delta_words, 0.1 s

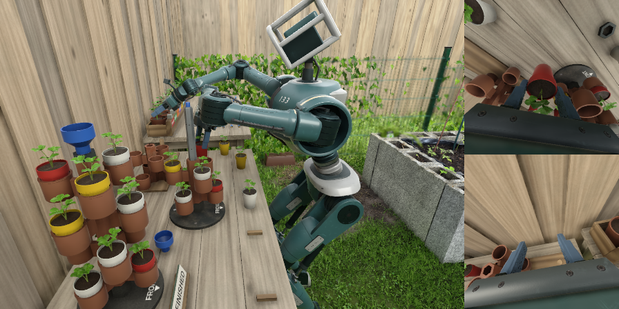R -373 335 1246, -84 55 -4, -5 -1 100, 62. L -138 414 1029, -22 97 -14, 54 1 -84, 55. Base. Camera 611, -1 41 91, 100 2 0

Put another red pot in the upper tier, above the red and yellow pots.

L right 4 up 45 near 24 tipaway 0 close 3 B500500500
